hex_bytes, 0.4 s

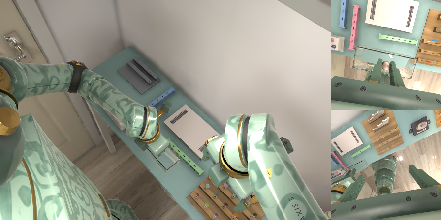R 127 565 155, 0 100 0, 48 0 -88, 110. L -19 771 322, 16 98 12, 65 -1 -76, 19. Base. Camera 932, 1 87 50, 100 -1 0

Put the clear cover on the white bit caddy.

80080080080080080000081435A838800800800E1A800800800
